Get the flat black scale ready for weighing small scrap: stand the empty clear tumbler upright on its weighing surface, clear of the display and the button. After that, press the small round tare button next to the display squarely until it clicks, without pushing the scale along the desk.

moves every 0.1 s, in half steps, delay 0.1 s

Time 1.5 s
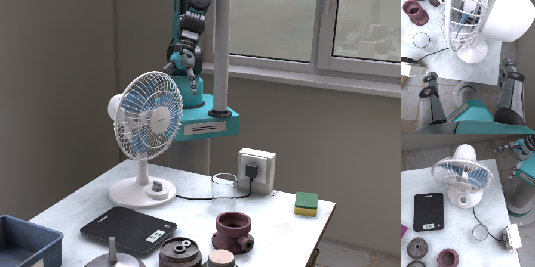C520 R483614655478583448403488523106t500436622i519562623m500562623r481562623

hold
R507500500500496500500
R517502501499492498500
R532502501501486497500
R546502501502480496500
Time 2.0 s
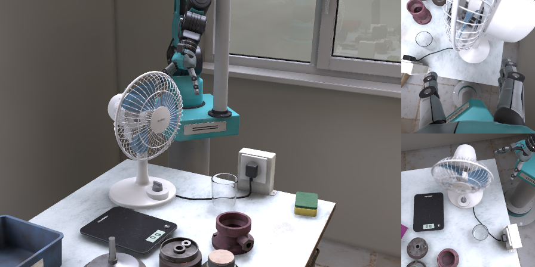C520 R485614655480583447402489519106t500436622i519562623m500562623r481562623

R559504499501472494500
R571506499500468493500
R577508500500464493500
R579508500500464493500
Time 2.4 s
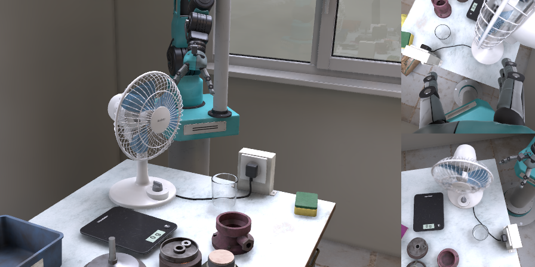C520 R498615655495584445400493499106t500436622i519562623m500562623r481562623

R575514494500464493500
R571520484500464493500
R563532468497468492500
R555542452496478493500
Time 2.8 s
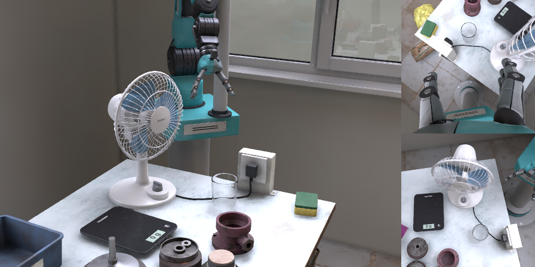C520 R514619653513583446404498474106t500436622i519562623m500562623r481562623

R542552436494490494500
R526560427489500495500
R511566423488506496500
R503568421488508496500
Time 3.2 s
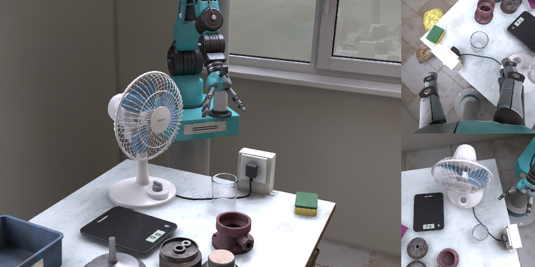C520 R522630639519580443405499468106t500436622i519562623m500562623r481562623

R498570425488508496500
R494574425488508496500
R490570435488508496500
R488562446489506495500
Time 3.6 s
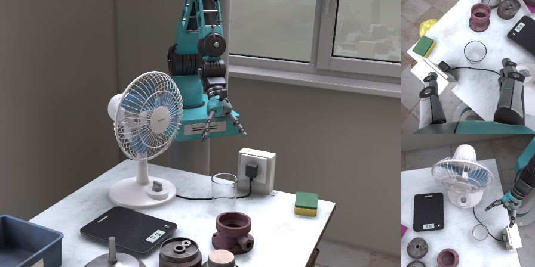C520 R521645623517574435404500474106t500436622i519562623m500562623r481562623

R488550457491504497500
R491538468494504499500
R494524480496504501500
R497516488497502499500
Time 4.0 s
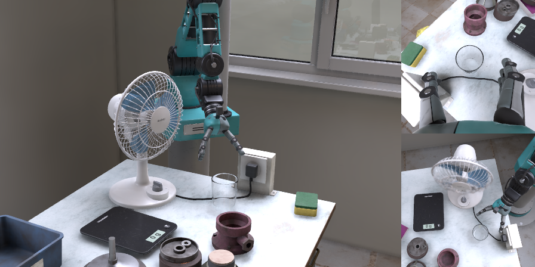C520 R519655615516570431403500477106t500436622i519562623m500562623r481562623

hold
R499502498
hold
hold
R502512492494500499500t500502500i500498500m500498500r500498500
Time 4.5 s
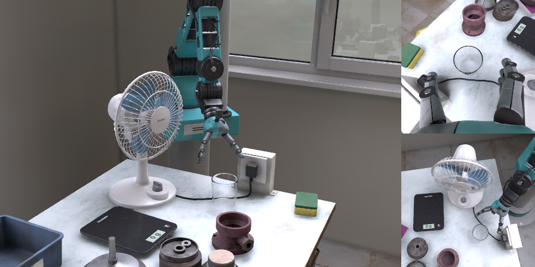C520 R519656614516570430403500478106t500436622i519562623m500562623r481562623

R504526481489500498500t500505500i500495500m500495500r500495500
R506542470483500497500
R507552464479500494500t500502500i500501500m500501500r500501500
R509562463477500494500t500506502i500498501m500498501r500498501
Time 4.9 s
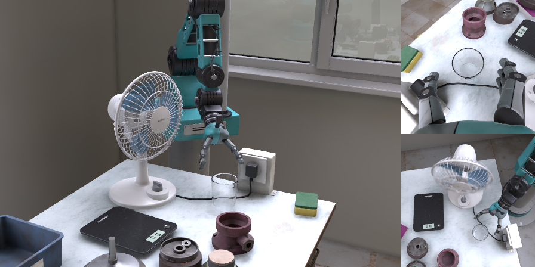C520 R519661610517564425403500478103t500440622i519558624m500558624r481558624

R507564467477500494500t500500499i500499500m500499500r500499500
R507554474481500496500t500502500i500498500m500498500r500498500
R503540483486500497500t500508502i500496501m500496501r500496501
R503526491492500498500t500516503i500492502m500492502r500492502
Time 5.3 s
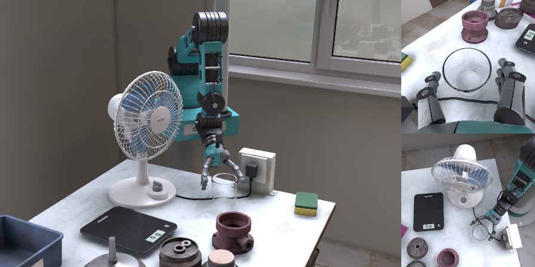C520 R521673603519552417403500478100t500443622i519557624m500557624r481557624

R499516496t500499500i500501500m500501500r500501500
R501506497t500501500i500500499m500500499r500500499
Rt500491497i500504498m500504498r500504498
hold
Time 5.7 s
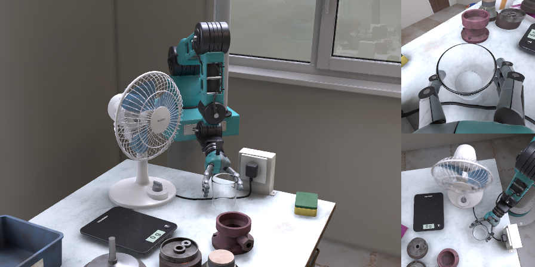C520 R521677601520548415403500478092t500448624i519555625m500555625r481555625

hold
Rt500501499i500499500m500499500r500499500
Rt500505500i500495500m500495500r500495500
Rt500509500i500492500m500492500r500492500
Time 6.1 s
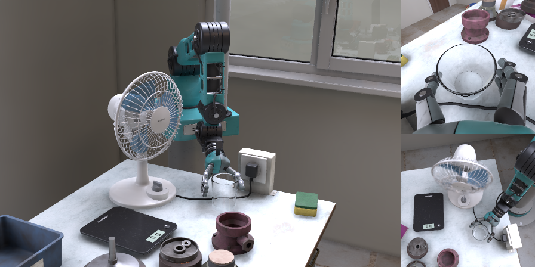C520 R521677601519548415403500478097t500444622i519556623m500556623r481556623

Rt500511500i500490500m500490500r500490500
Ri500489500m500489500r500489500
Rt500506500i500488500m500488500r500488500
Rt500505500i500488500m500488500r500488500
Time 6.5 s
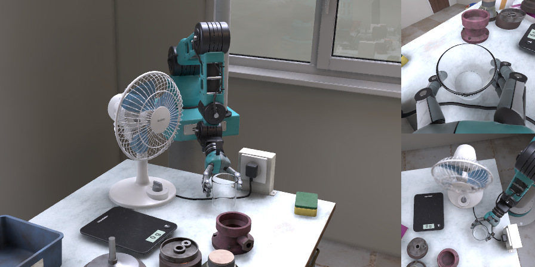C520 R521677601519548415403500478076t500454622i519544623m500544623r481544623

Rt500505500i500500499m500495500r500495500
Rt500499500i500499500m500499500r500499500
Rt500509501i500496500m500497500r500497500
Rt500517500i500490500m500492500r500492500
Rt500521500i500489500m500490500r500491500
R500498500t500521499i500485499m500485499r500486499
R500490500t500523498
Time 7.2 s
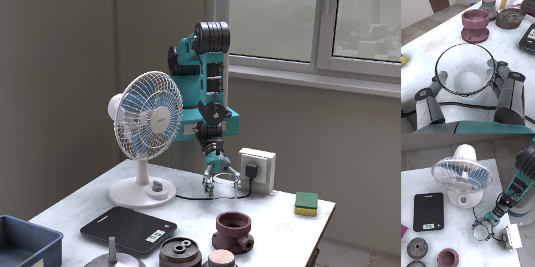C520 R521677601520548415403500478070t500455622i519540623m500540623r481539623

R500478500
R500464500
R500454500
R498458501
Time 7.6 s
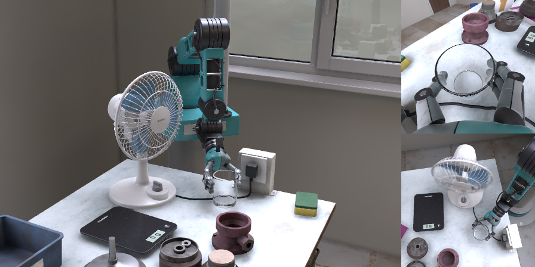C520 R521673601519548415403500478069t500455622i519539623m500539623r481538623

R498468501
R500480500
R502488499
hold
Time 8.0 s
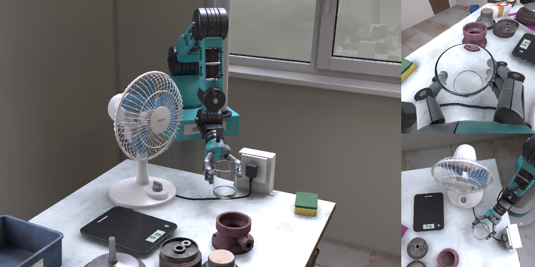C520 R521666601519548415403500478069t500455622i519539623m500539623r481538623

R500498500
hold
hold
R494498492500506500500
R489494483500512500500
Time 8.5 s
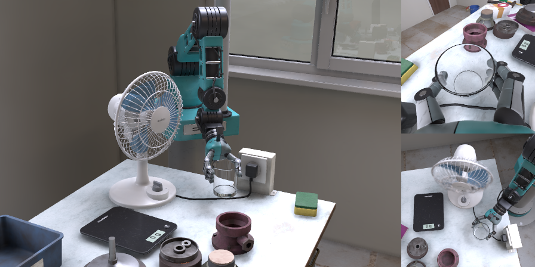C520 R521666601519548415402500478069t500455622i519539623m500539623r481538623

R481490472500520500500
R473488463500526500500
R461488456500532500500
R454488452500538500500
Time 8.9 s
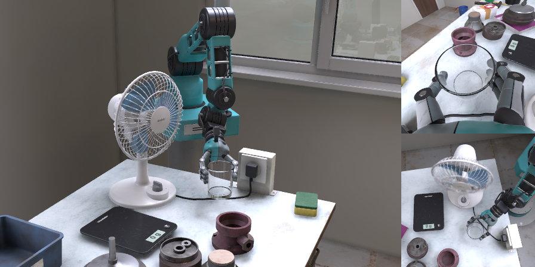C520 R516664595506549413400500493069t500455622i519539623m500539623r481538623

R446488452499542498500
R446490454499542498500
R441494458500542500500
R439496459500542500500
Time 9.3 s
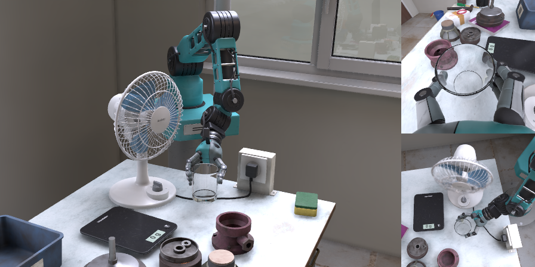C520 R505662585482549415402501521069t500455622i519539623m500539623r481538623

R437498460500542500500
R437500463500540500500
R438500464500540500500
R438500464500540500500
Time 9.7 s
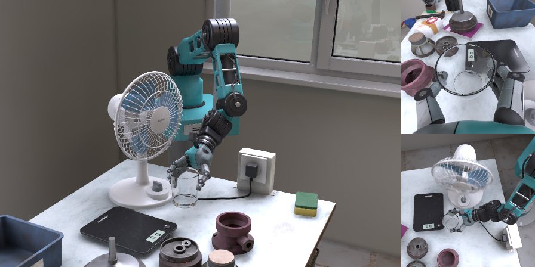C520 R491663577458549424413500549069t500455622i519539623m500539623r481538623

R435502464500540500500
R435502464500540500500
R438504464500540500500
R436508465500538500500
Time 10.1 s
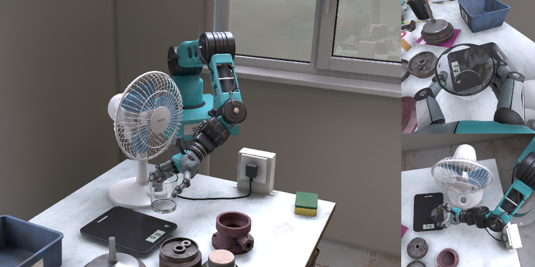C520 R477663570438549439430500572069t500455622i519539623m500539623r481538623

R437514470500528500500
R440520475500516500500
R452522482
R467524486
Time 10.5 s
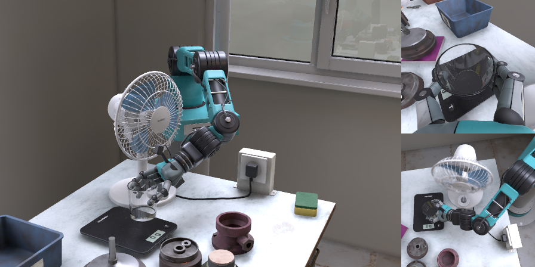C520 R464667564428550452444500583069t500455622i519539623m500539623r481538623

R483520492
R493514497
hold
hold
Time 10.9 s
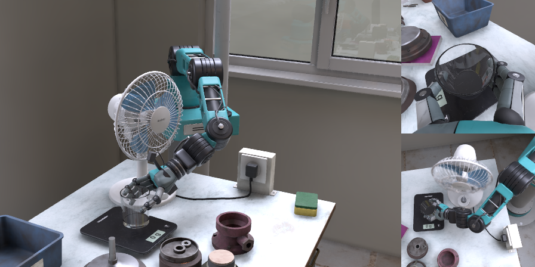C520 R461671563428550451444500583069t500455622i519539623m500539623r481538623

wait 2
R500500500
R500502500
R500506500
R500508500
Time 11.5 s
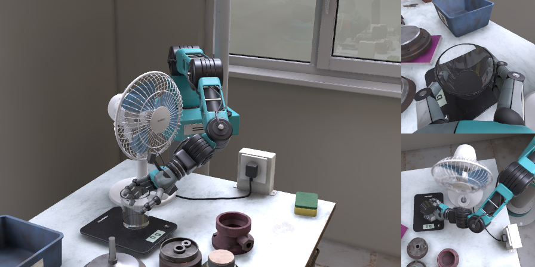C520 R461671563428549451444500583069t500455622i519539623m500539623r481538623

R500508500
R500508500
R500510500
R500510500
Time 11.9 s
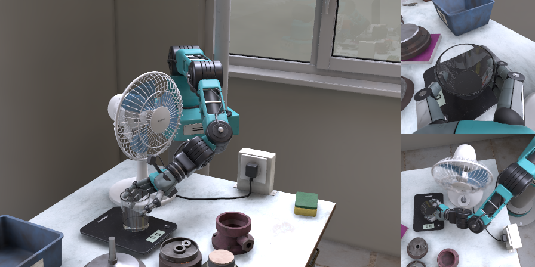C520 R461673563428549451444500583069t500455622i519539623m500539623r481538623

R500498500
hold
hold
hold
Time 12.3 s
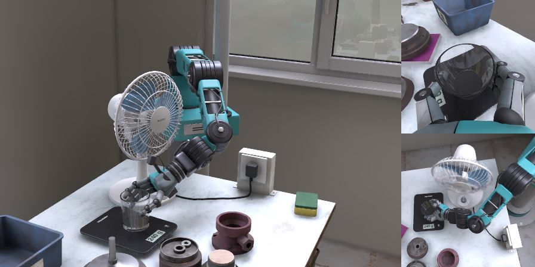C520 R461673563428549451444500583069t500455622i519539623m500539623r481538623

hold
hold
R500500500t500514500i500492500m500492500r500492500
Rt500502500i500499500m500499500r500499500
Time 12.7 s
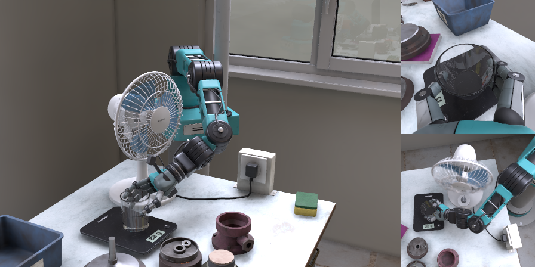C520 R461673563428549451444500583069t500455622i519539623m500539623r481538623

Rt500499500i500501500m500501500r500501500
hold
Rt500500501i500501500m500501500r500501500
Rt500499500i500501500m500501500r500501500
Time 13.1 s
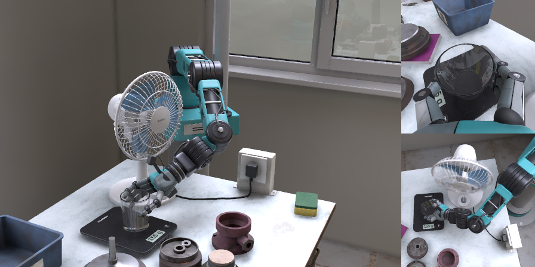C520 R461673563428549451444500583073t500453622i519541623m500540623r481539623

Rt500497500i500504500m500504500r500504500
Rt500494500i500508500m500508500r500509500
Rt500491499i500511500m500511500r500512500
Rt500492500i500512500m500512500r500513500
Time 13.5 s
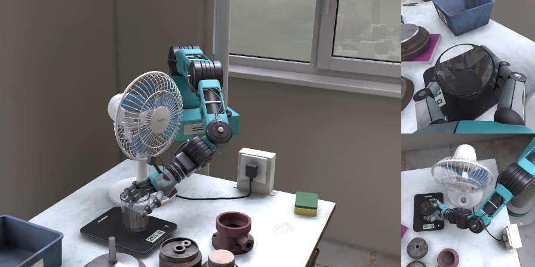C520 R461673563428549451444500583081t500449622i519546623m500545623r481545624

hold
hold
Rt500499500
hold
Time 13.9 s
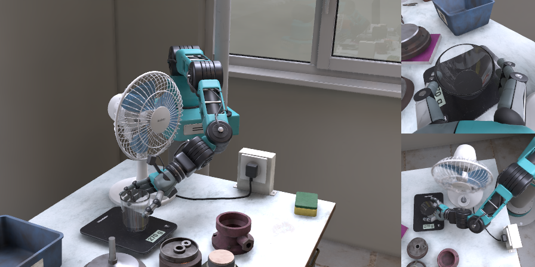C520 R461673563428549451444500583097t500443622i519555623m500555623r481555624

R505500504
R517496511
R530490521
R542486527502498496500
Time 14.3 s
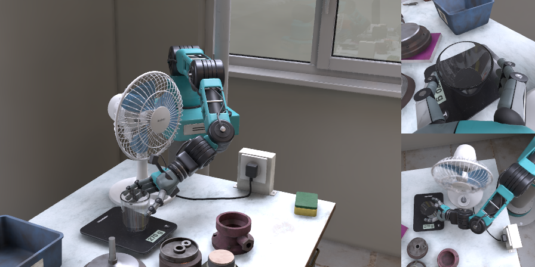C520 R463672564428549451444500583098t500443622i519556623m500555623r481556624

R550484529506496491500
R553484525513492484500
R556486516521488477500
R556490501523486473500
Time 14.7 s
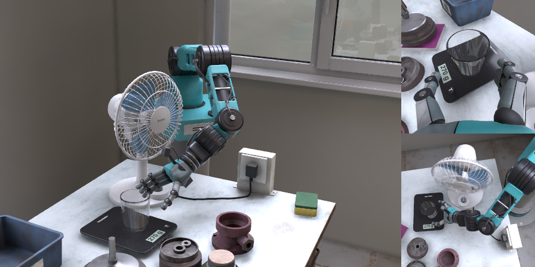C520 R473669569434558452440500580098t500442622i519556623m500555623r481556624

R553494489521486474500
R546496482518488476500
R537496480516490480500
R528500484513492484500
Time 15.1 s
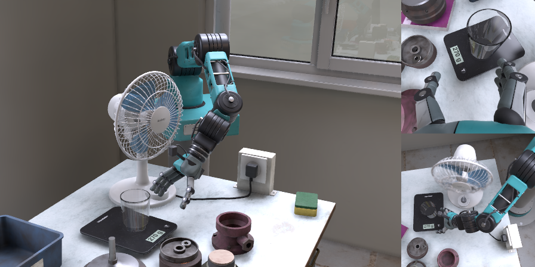C520 R484668567451575456433500574098t500442622i519556623m500555623r481556624

R518502488509496489500
R510502493506498494500
R505500497502498496500
hold
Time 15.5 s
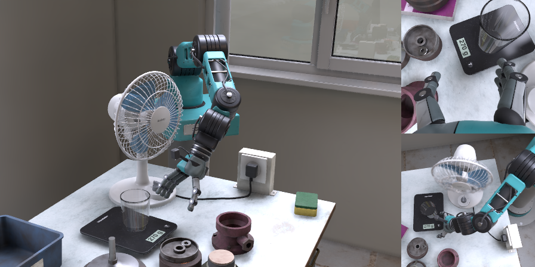C520 R488669565457581459431500572098t500442622i519556623m500555623r481556624

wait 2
Rt500503501i500499500m500499500r500499500
Rt500521507i500490504m500496503r500495503
Rt500546507i500474508m500473507r500473507
Rt500567499i500463508m500458507r500458507
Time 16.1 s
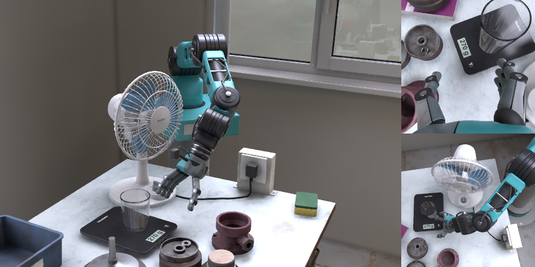C520 R488668565458581459431500572094t500446623i519554624m500555624r481555624

Rt500578481i500464504m500458504r500459504
Ri500471500m500475501r500475501
Rt500535483i500483499m500489500r500489500
Rt500515491i500493499m500492499
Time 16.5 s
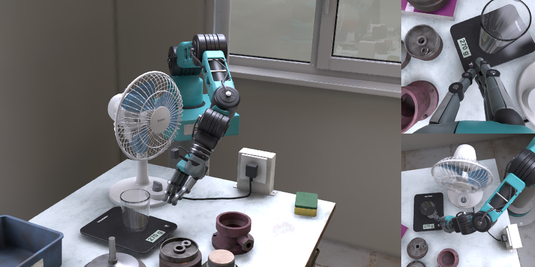C520 R488668565458581459431500572000t500512622i519517632m500520632r481516631

Rt500505496i500493495m500484495r500494495
Rt500495500i500493483m500480482r500492482
Rt500486501i500496468m500482467r500495467
Rt500482502i500504468m500489463r500503465
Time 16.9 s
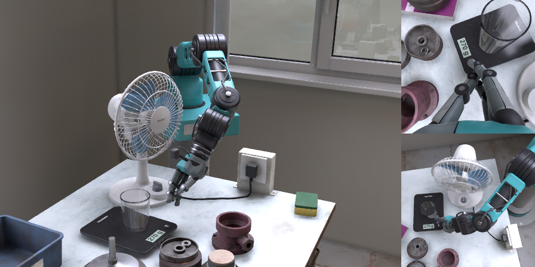C520 R488668565458581459431500572000t500515621i519504626m500522630r481506626

Rt500485501r500506478
Rm500494483
Rt500495499i500505498m500501497r500504498
Rt500498500i500503497m500500497r500502497
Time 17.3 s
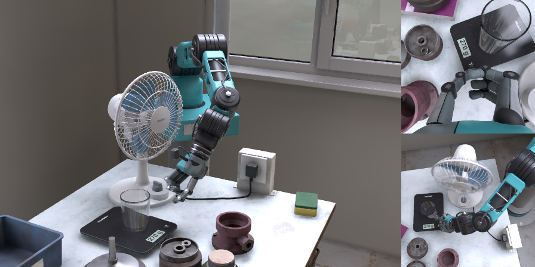C520 R488668565458581459431500572000t500501621i519507594m500510595r481507594

R498504497
R493514493m500499497
R484528487
R476544482
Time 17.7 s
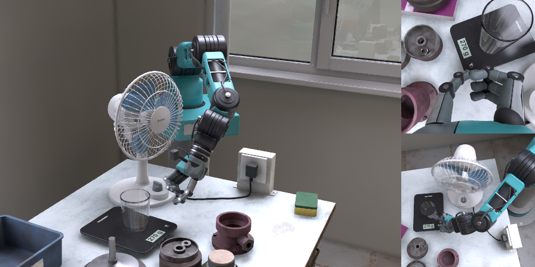C520 R487670564458581459431500572000t500499621i519509591m500510592r481509591

R475552481t500501501m500499499
R483546485
R490534492
R496522498
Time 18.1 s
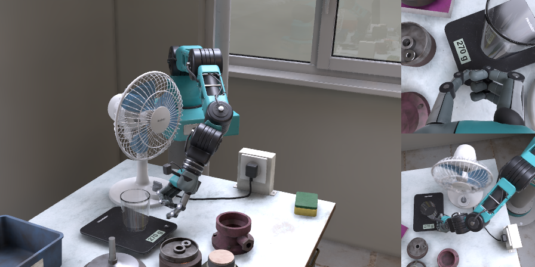C520 R483679561458581459431500572000t500499622i519509591m500510591r481509591

R499512498
hold
hold
hold
